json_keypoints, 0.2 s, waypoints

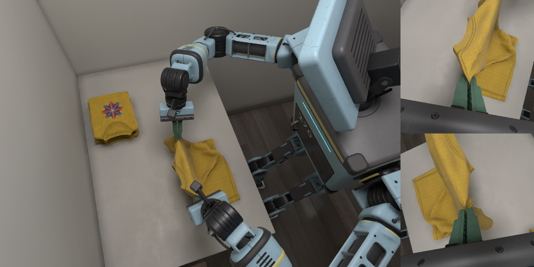R 530 -166 206, 9 49 -87, 98 -18 0, 2. L 527 69 215, 9 -50 -86, -98 -17 0, 3. Base. Camera 646 233 1053, -21 -40 -89, -95 30 8
{"right": {"points": [519.3, -224.9, 309.4, 518.7, -163.6, 205.6, 540.7, -167.6, 205.5]}, "left": {"points": [517.0, 128.8, 318.6, 516.1, 67.4, 214.9, 538.7, 71.3, 214.9]}, "base": [0.0, 0.0, 0.000]}

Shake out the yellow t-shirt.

{"right": {"points": [529.6, -224.1, 298.9, 531.0, -164.0, 194.6, 550.6, -167.7, 194.6]}, "left": {"points": [526.6, 128.2, 308.1, 526.0, 67.6, 203.8, 550.7, 72.1, 204.1]}, "base": [-0.2, 0.0, 0.000]}
